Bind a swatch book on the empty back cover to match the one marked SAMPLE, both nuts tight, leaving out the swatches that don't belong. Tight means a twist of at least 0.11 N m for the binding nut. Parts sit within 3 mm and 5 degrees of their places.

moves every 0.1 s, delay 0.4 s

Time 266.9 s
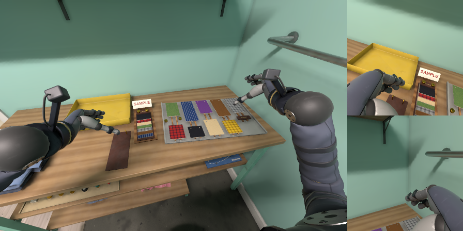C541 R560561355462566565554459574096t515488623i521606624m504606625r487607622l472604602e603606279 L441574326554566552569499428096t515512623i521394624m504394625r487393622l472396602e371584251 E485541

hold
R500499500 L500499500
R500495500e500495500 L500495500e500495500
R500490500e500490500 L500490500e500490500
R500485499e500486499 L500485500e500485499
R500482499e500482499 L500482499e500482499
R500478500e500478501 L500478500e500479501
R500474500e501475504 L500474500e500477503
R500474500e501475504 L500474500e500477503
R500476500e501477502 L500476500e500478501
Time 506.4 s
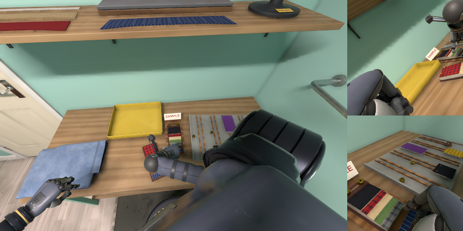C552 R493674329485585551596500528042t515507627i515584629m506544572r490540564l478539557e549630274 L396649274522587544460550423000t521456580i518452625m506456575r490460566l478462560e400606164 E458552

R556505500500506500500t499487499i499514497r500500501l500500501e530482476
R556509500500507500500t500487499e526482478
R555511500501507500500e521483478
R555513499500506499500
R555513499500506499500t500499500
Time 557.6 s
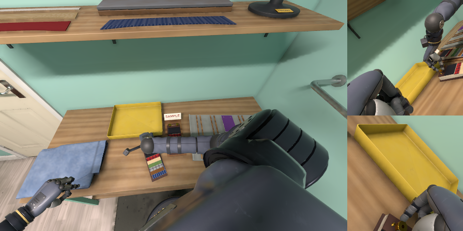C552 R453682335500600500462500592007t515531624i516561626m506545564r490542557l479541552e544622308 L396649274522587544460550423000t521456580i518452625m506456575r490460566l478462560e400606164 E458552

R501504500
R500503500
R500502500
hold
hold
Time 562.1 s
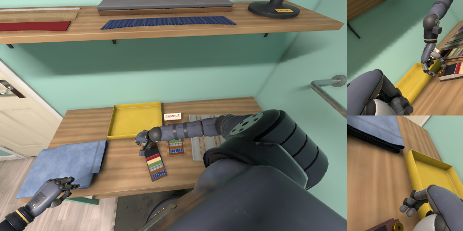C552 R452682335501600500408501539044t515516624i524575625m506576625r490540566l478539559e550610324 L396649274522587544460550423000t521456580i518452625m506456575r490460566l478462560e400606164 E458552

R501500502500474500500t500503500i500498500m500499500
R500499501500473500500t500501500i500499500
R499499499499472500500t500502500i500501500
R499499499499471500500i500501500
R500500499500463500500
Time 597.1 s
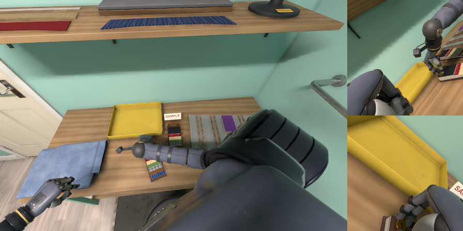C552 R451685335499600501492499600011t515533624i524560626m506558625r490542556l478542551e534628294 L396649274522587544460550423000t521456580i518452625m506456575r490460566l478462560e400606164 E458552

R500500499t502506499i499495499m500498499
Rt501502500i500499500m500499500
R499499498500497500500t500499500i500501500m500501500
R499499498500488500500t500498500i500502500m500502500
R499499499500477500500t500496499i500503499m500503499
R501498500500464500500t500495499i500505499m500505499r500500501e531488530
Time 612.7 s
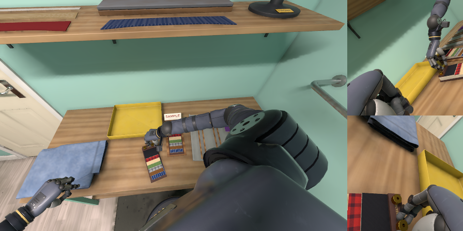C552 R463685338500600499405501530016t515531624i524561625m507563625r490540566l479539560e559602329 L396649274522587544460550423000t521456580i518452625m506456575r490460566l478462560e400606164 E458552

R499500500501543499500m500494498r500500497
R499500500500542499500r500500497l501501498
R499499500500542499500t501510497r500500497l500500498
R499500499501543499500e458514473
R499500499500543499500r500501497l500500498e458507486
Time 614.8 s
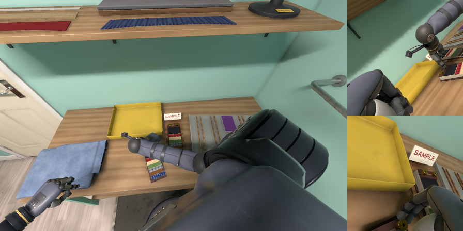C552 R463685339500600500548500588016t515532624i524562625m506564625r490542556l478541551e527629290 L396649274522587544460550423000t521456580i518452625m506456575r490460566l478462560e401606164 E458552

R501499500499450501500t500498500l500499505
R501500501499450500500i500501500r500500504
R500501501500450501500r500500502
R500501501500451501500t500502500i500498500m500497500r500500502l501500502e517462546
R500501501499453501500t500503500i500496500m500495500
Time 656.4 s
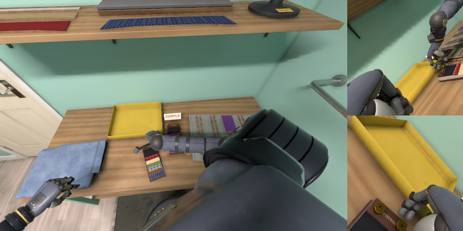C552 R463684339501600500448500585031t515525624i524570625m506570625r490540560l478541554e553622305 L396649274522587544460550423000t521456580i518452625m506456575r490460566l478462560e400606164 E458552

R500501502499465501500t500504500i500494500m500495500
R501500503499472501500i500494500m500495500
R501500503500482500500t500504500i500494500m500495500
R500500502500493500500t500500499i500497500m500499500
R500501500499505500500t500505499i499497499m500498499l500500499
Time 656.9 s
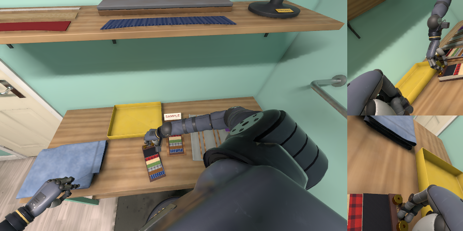C552 R463685339500600500402500520020t515529624i524564626m506565625r490540566l479539560e559603328 L396649274522587544460550423000t521456580i518452625m506456575r490460566l478462560e400606164 E458552

R501501499499515500500t501510497i499496498m500497498r500500497l500500497
R501500499500525500500t501513496i499495497m500495497l501500497
R500500499500534500500i499494498r500500497
R499500500500539500500t502511497i499493498m499493497r500500497l501501497
R499499500501541500500t503511497e500535459
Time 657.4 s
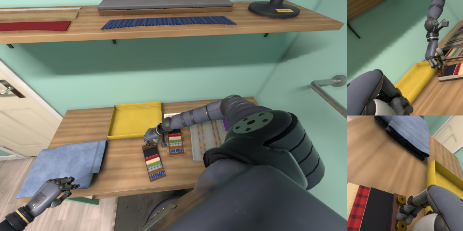C552 R463685340500600500400500505014t515531624i524559626m506561625r490540566l479539559e555595336 L396649274522587544460550423000t521456580i518452625m506456575r490460566l478462560e400606164 E458552

R500499500501541499500r500500497l500500498
R500499500501541500500m500493498r500500497l500500498
R499500500501541500500
R499499500501541500500e471524466
R499499500500540499500r500501498l500501498
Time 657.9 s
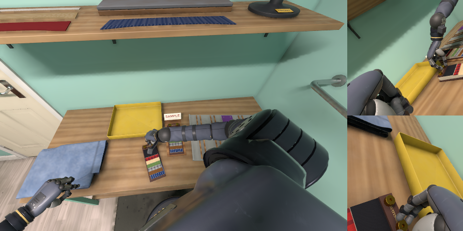C552 R463685339500600499423500564012t514533624i524559625m506561625r490540561l479540555e559611319 L396649274522587544460550423000t521456580i518452625m506456575r490460566l478462560e400606164 E458552

R499500500500540499500
R499500499500535499500
R499500499501527500500r499501499l500501499
R499500499501516500500
hold
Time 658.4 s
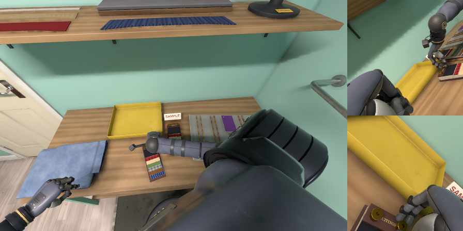C552 R463685340500600499485501599012t515533624i524558625m506561625r491541557l479540552e548625300 L396649274522587544460549423000t521456580i518452625m506456575r490460566l478462560e400606164 E458552

Rr500502499
hold
Rt502511497i498495498r500501500
Rt501505499i499498499m500497499r500499500
R500499499t500499500i501500500m500501500
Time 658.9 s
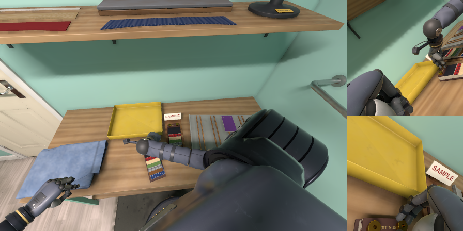C552 R463685339500600500518500598012t515533624i524558625m506561625r490542556l478541551e537629292 L396649274522587544460550423000t521456580i518452625m506456575r490460566l478462560e400606164 E458552

R500498499499493500500t500498500i501501500m500502500
R501498500500483500500t500497500i500502500m500503500e519496513
R501498500500470500500t500496500i499504500m500503500
R501498501500459500500t500493500i499510500m500508500r500499503l500500502
R501498501500454500500m500506500l500499503e540478535
R501499501500452501500r500499507l501498506
R501499501499452501500l500499504
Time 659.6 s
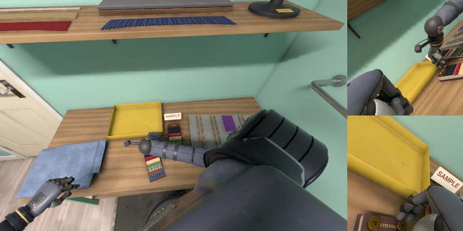C552 R463685339500600500501500600017t514530624i524561625m506564626r490542556l478541551e540628295 L396649274522587544460550423000t521456580i518452625m506456575r490460566l478462560e401606164 E458552

R500500500499452500500t501502501i500498500m500498500r500499506l501499505
R500501501499454501500t501505501i500495500m500494500
R500501501499457501500i500495500
R501500502499462501500t500506500i500495500m500494500r500500501l500500501e490460543
R501500503500469501500t500506500i500495500m500494500
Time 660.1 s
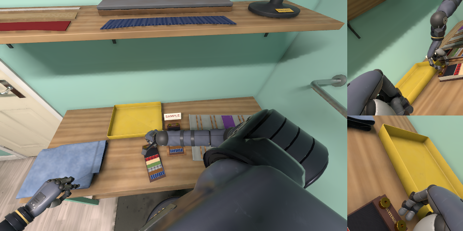C552 R463684339501600500426500567031t514524624i524570625m506570626r490541563l478540556e558616312 L396649274522587544460550423000t521456580i518452625m506456575r490460566l478462560e400606164 E458552

R501500504500478501500t500506500i500495500m500494500
Rt500503500i500494500m500497500
R500500501499501500500i500496500m500498499
R500501499499511500500t500508497i499497499m500497498r500500499
R500501499500520500500t500513496i499496498m500495498r500500497l500500498
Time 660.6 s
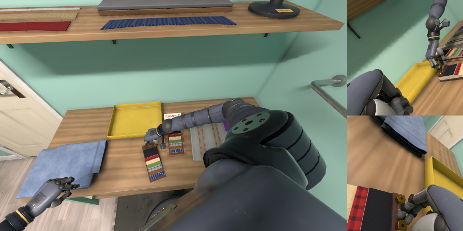C552 R463685339500600501400500504016t515531625i524562626m506562626r490540566l479539559e557598334 L396649274522587544460550423000t521456580i518452625m506456575r490460566l478462560e400606164 E458552

R500500499500530500500t501516494i499495497m500493497l501500497
R499500499500538500500t502515495r500500497
R499500500501541500500t505515496r500500497l501501497e503537458
R499499500501541500500i499496499m499493497r500500497
R499499500500541500500r500500497l500500498
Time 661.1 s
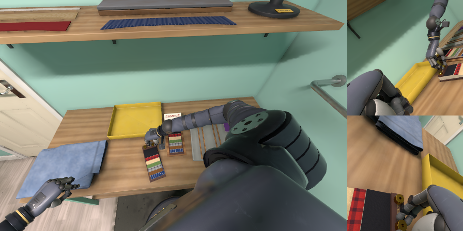C552 R463685339500600500402500519013t514533625i524560625m506560626r490540564l479539558e557599332 L396649274522587544460550423000t521456580i518452625m506456575r490460566l478462560e400606164 E458552

R499500500500541500500r500500497l500500498
R499500500501541499500i498494498l500500498e473526465
R499500500501541499500
R499500500501541500500r500501498l500501498
R499500500500538500500
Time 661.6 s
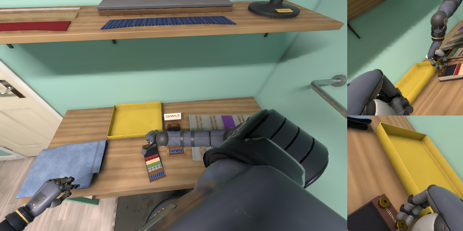C552 R463685339499600499440500580012t515534625i524561625m506560625r490540560l479540554e558617312 L396649274522587544460550423000t521456580i518452625m506456575r490460566l478462560e400606164 E458552

R499500500500530499500
R499500500500520499500r499502499l500501499e477504492
R499500500501510499500
hold
R500500500500501500500
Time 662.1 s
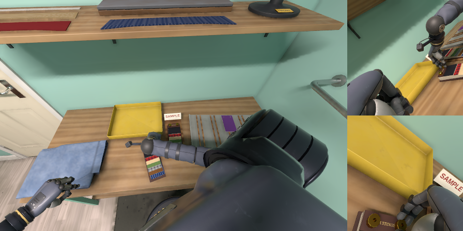C552 R463685339499600499506501600012t515534625i523561625m506560625r491541557l479541551e542627295 L396649274522587544460550423000t521456580i518452625m506456575r490460566l478462560e400606164 E458552

hold
Rt502508498i500496499m500496498 L503501501
Rt500501500i500499500m500499500 L510504503
Rt500499500i500501500m500501500 L521508506500501500500
Rt500498500i499503500m500502500 L534513510500502500500
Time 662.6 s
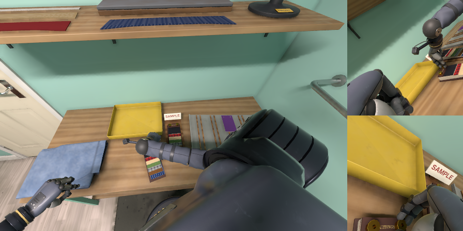C552 R463685339500600500519500598012t515534625i523561625m506560625r490542556l478542551e536629293 L396649274522587544460550423000t521456580i518452625m506456575r490460566l478462560e400606164 E458552

R500498500500497500500t500497500i500504500m500504500 L544517513500503500500
R500494500500490500500t500493500i500506500m500506500r500499501l500499501 L550518515500503500500
R501491501500483500500m500506500r500497503 L551519515500503500500
R501491501500481500500r500498506l501498505 L551519515500503500500
R501494501500480500500l501499504 L551519515500503500500
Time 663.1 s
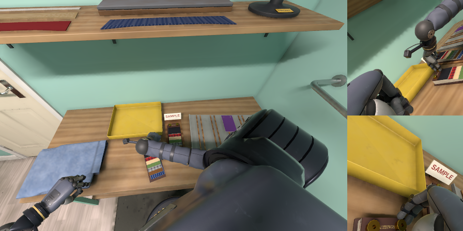C552 R463685339500600500519500598016t515531625i523563625m506562626r490542556l478542551e536629293 L407653278523587544459550424000t521456580i518452625m506456575r490460566l478462560e403609165 E458552

R500497500500478500500 L551518515500503500500
R500499500500473500500m500500499r500500502l501499503e525487521 L550519515500503500500
R500500500499464501500t501500499r500500502 L549521515500503500500
R500500501499455501500r500500502l500499503 L548524514500503500500
R500500501500452501500r500500502 L546528513
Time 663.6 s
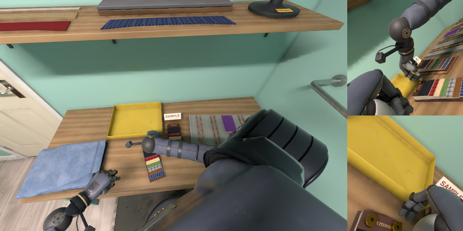C552 R463681339500600500487500599029t514525625i524568625m506569626r490540562l479540555e544626297 L434664286526587542454549426000t521456580i518452625m506456575r490460566l478462560e412618171 E458552

R500499501500455501500r500500502 L542533512
R500499500499464500500l500501501 L536538510
R500499501499476500500e503476528 L528537508
R500500501500489501500 L519529505
R500500500500497501500 L511518502
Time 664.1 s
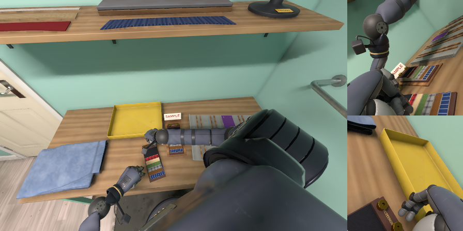C552 R463682339500600501424500565029t515525624i524568625m506569625r490540565l479538559e559616313 L459677293528587541451549428000t521456580i518452625m506456575r490460566l478462560e424626181 E458552

R500500499 L505508500
hold
L500501499500501500500
L500501500
hold
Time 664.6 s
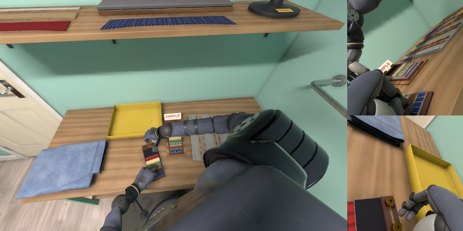C552 R463681339500600500408500540029t515525624i524568625m506569625r490540566l478539560e561606324 L471691296528587541451550428000t521456580i517452625m506456575r490460566l478462560e437630189 E458552

hold
hold
Li499501500
R500500501
hold
Li500502499
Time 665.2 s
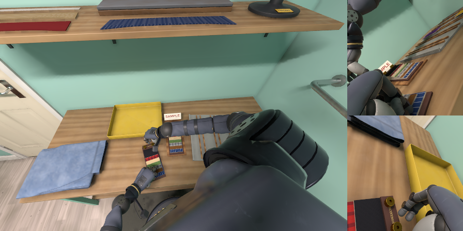C552 R463681340500600500408500540029t515525624i524568625m506569625r490540566l478539560e561606324 L471692297528587541451550429000t521456580i517452625m506456575r490460566l478462560e437630190 E458552

hold
Li500501500
L499502499i499500500
L499504499
L499505500i500503499
R500500500
L499505500
hold
L499506499
L499506499
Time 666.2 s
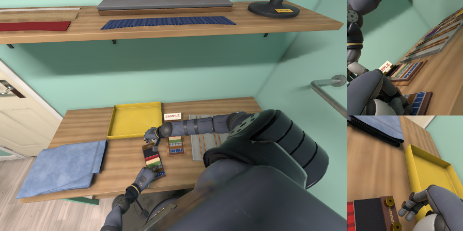C552 R463681340500600500408500540029t515525624i524568625m506569625r490540566l478539560e561606324 L471692297528586542451550429000t521456580i517451625m506456575r490460566l478462560e437630190 E458552

hold
hold
R501500500501500502500t500501500i500499500
R501501499501500504500t500510498i500495499m500496499r500500499l501500499
R501506499t500504500i500498500m500499500r500501500l501500500
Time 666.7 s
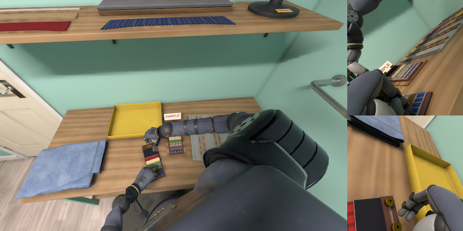C552 R463681340500600500408500540029t515525624i524568625m506569625r490540566l478539560e561606324 L471692297528586542451551429000t521456580i517452625m506456575r490460566l478462560e438630190 E458552

R501511500t501512497i499494498m500494498r500501498l500500498
R499510501t500495501i500502500m500501501r500500501l500500501
R499507501
Rt499492502i501504501 Li500503499
hold
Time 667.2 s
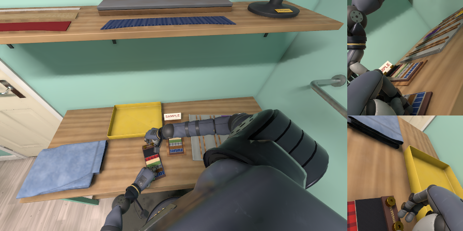C552 R463683339496600501408496540020t515531623i523565625m506567624r490540566l479539559e562607323 L471692297528586542451551429000t521456580i517452625m506456575r490460566l478462560e437630190 E458552

Rt500499500
Rt500506500i500496500m500495500
Rt500506500
Ri500496500m500495500
Rt500504500i500496500m500495500
Rt500504500i500496500m500495500
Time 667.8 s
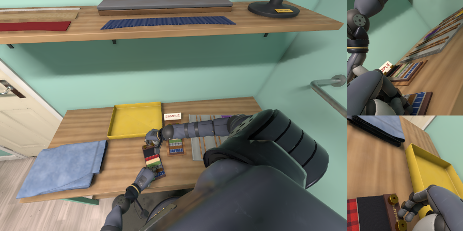C552 R463685340496600501408496540026t515526624i524567625m506567625r490540566l479539560e561608322 L471692297528586542451551429000t521456580i517452625m506456575r490460566l478462560e438630190 E458552

Rt500504500i500496500m500494500 Li500501500
Rt500499500i500496500m501500500
Ri500496500
Ri499495500m500501499
Ri499495500
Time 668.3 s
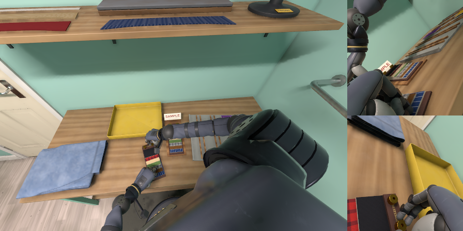C552 R463685340496600501408496540012t515533625i524561625m506559626r490540566l479539560e562608322 L471692297528586541451550429000t521456580i517453624m506456575r490460566l478462560e438630190 E458552

Rt500502500i499499500m500498500
Rt501513497i499495498m500493498r500500498l500500498
Rt502519494i498493496m500491496r500500497 Li499500500
Rt501515495i499494497r500500497l501500497
R500501500500504500500t501516494i498493497m499490495r500500497
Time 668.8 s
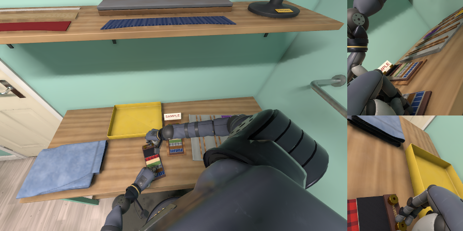C552 R463685339496600501408496540011t515531625i524556626m506560625r490540566l479539560e562608322 L471692297528586541451550429000t521456580i517453624m506456575r490460566l478462560e438630190 E458552

R500501501500512500500t501518493i498491497m499488495r500500497l501500497
R500501501500517500500t502518493m499487494r500500497
R500501501500519500500t502521491i498491496m500486493r500500497l500500498
R500501501500520500500t503524489i498489495m500485492r500501497l500500498 Li500501500
R500501501500520499500t503526489m499484492l500500498
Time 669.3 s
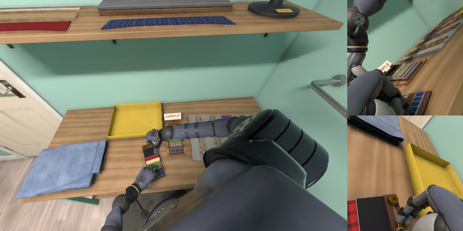C552 R463685339496600501410496544006t515536624i523554624m506560626r490540563l479539557e562609321 L471692297529586541451550429000t521456580i517452625m506456575r490460566l478462560e438630190 E458552

R500501501500520499500t504527488i497489495m498483491r500501498l500501498
R500501501500520499500r500501498l500501498e489514481
R501501501500515500500
R501501501501507500500
Rr499501499l500501499
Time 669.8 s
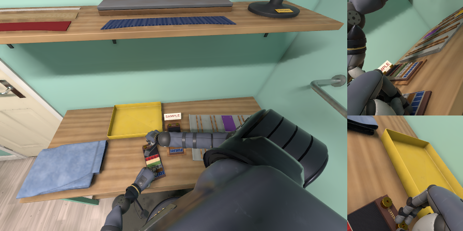C552 R463685339497600503431496572007t514535624i524554624m506560626r490541558l479540553e560618309 L471692297529586541451550429000t521456580i517452625m506456575r490460566l478462560e438630190 E458552

hold
Li500502499
R501501501499504500500
R500501501499512500500 Li500503499
R500501501500517499500 Li499500500
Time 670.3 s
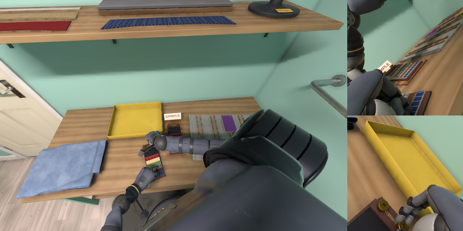C552 R463685339497600504445495583009t514535624i524556625m506561626r490542556l478541551e557622303 L471692297529586541451550429000t521456580i517452625m506456575r490460566l478462560e438630190 E458552

R500501500500519499500 Li500501500
R500501500500515500500 Li500502499
R500501500500508500500
Li500503499
hold
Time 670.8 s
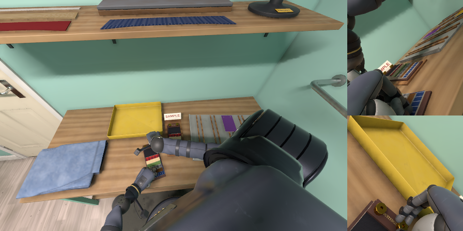C552 R463685339498600504461496592009t514535624i524556625m506561626r490542556l478542551e553624298 L471692297529586541451550429000t521456580i517452625m506456575r490460566l478462560e438630190 E458552

Li500504499
R500501500500504500500t506528488i497486494r500501500 Li500503499
R500501500500511500500
R500501500500517500500
R500501500500519500500e480505489
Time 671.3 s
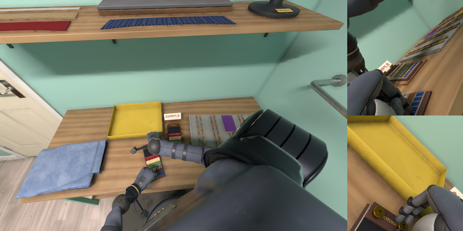C552 R463685339499600504471496596009t514535624i524556625m506561626r490542556l478542551e549627294 L471692297529586541451550429000t521456580i517452625m506456575r490460566l478462560e438630190 E458552

R499501500500516500500
Li500502499
R500501500i496488495m499481490
R501501500t502524489i497491496m499479489
Rt499519491m500482492 Li500501500
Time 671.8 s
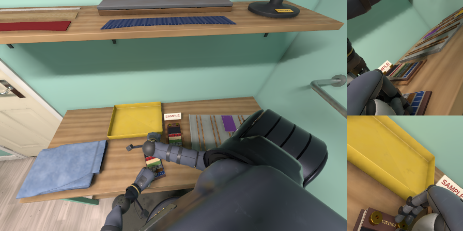C552 R463685339499600505495495600008t515535624i525555625m506561626r490543556l478542551e543629290 L471692297529586541451550429000t521456580i517452624m506456575r490460566l478462560e438630190 E458552

R500500500500500500500i498492496
hold
Rt499518491i497490496m498482492
Li499500500
Ri497487495 Li500499500
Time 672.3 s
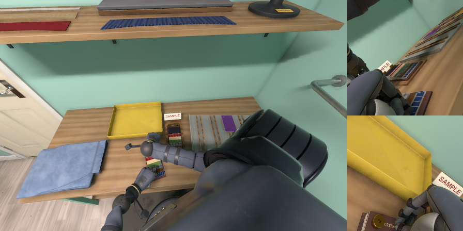C552 R463685339499600505499495600000t520544622i523550623m507561626r490543556l478542551e541629289 L471692297529586541451550429000t521456580i517453624m506456575r490460566l478462560e438630190 E458552

Rt502515493i497485494
R501501497t502511495i497488495m497488494l500500501
R502501497t500497500i499500499m497497497r500498504l501499503
R502501497499500499500t499481503i501511501m498508500r501496506l501498507 Li500499500
Rt499476504i502513501m500512500r500499505l500499505
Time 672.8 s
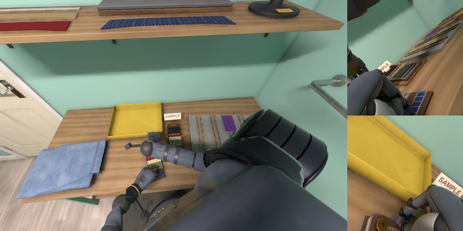C552 R462685340499600505499495600000t516550619i524553625m509556625r490543556l478542551e541629289 L471692296529586541451550429000t521456580i517453624m506456575r490460566l478462560e438630190 E458552

Ri500514501m499511500r500500503l500499503 Li499499500
Ri499507500m499508500r500500502l500500502
Rm499502500r500499503l500499503
Rm500499500r500500502l500500502
Rr500500502l500500501
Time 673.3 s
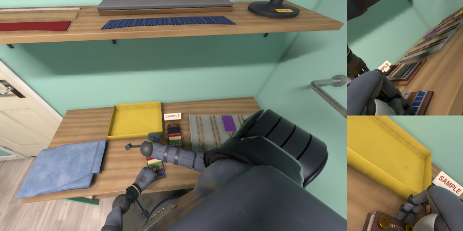C552 R463685339500600504499496600019t515531623i525564626m507566625r490540562l479540557e541629289 L471692297529586541451550429000t521456580i518453624m506456575r490460566l478462560e438630190 E458552

R499499501m500498500 Li499498500
R500496501m500499500r500500501
R500490501
R500490500
R500495500 Li499498500
Li499497500
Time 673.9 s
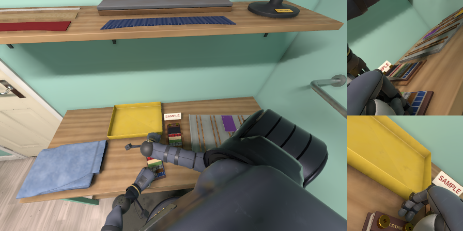C552 R463685339500600504499496600029t515525624i524568626m506569625r490540565l479539560e541629289 L471692297529586541451550429000t521456580i517454624m506456575r490460566l478462560e438630190 E458552

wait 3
Li499497500
R499501501 Li499496501
hold
Li499495501
R499500501 Li499494501
Li499494501
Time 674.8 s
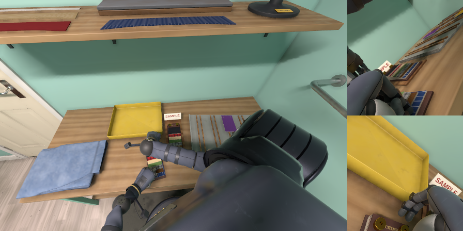C552 R463682339500600504499496600029t515525624i524568626m506568625r490540566l479539560e541629289 L471692297529587541451550429000t521456580i517453624m506456575r490460566l478462560e438630190 E458552

R501500501500499500500t500502500i500499499m500499500 Li498493501
R508501501500493500500t501504499i500496499m500498499 Li498493501
R514501502500486500500t500501500i500499500m500499500 Li498492502
R512501502500483500500t501505499i499497499m500497499r500500499l500500499 Li498491502
R505500502500483500500t501511498i499495499m500495499r500500497l500500497
R501500501499483500500t500499501i500501501m500501501r500500501l501500500
R499501500499483500500i501503501m500503501 Li498491502
R500501501500483500500r500500502l500500502e517489518
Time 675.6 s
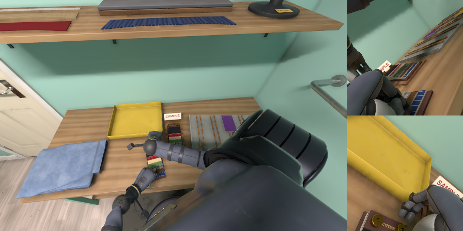C552 R466682340500600505489495599024t515527624i524566625m506567625r490540566l479539560e547628291 L471692297529587541451550429000t521456580i517452625m506456575r490460566l478462560e438630190 E458552

R501500502500483501500 Li498491502
R501500502500483501500
R500500501499483500500
R499500501499483500500
R500500502500483500500 Li498491502
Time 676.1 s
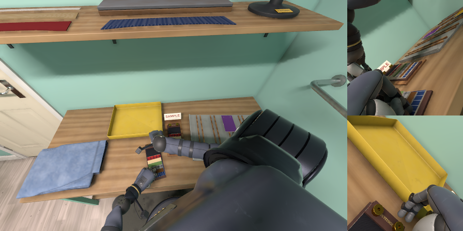C552 R467682340499600504459496591025t515527624i524567625m506567625r490540566l479539559e557624298 L471692296529587541451550429000t521456580i517451625m506456575r490460566l478462560e438630190 E458552

R501501501500483500500
R500501501500483500500
R500501501499483500500
R500501502499484501500
R500505502500490501500
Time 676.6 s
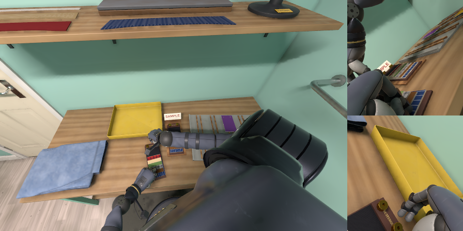C552 R467682340497600503432496573026t515527625i524567625m506568625r490540566l478539560e563617308 L471692296529587541451550429000t521456580i517451625m506456575r490460566l478462560e438630190 E458552

R500509501500497500500
R500509500
R500506501
hold
hold
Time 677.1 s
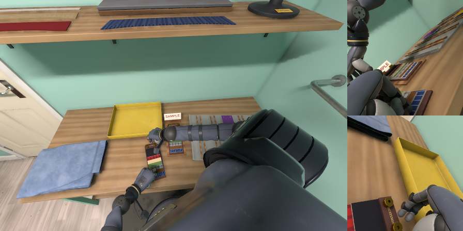C552 R467683340496600503415495552026t515527625i524567625m506568625r490540566l478539560e566610316 L471692296529587541451550429000t521456580i517451625m506456575r490460566l478462560e438630190 E458552

Rt500505500i500496500m500496500
Rt500506500i500495500m500495500
Rt500506500i500495500m500495500
Rt500500499i500495500m500495500
Rt500500499i500495500m500495500
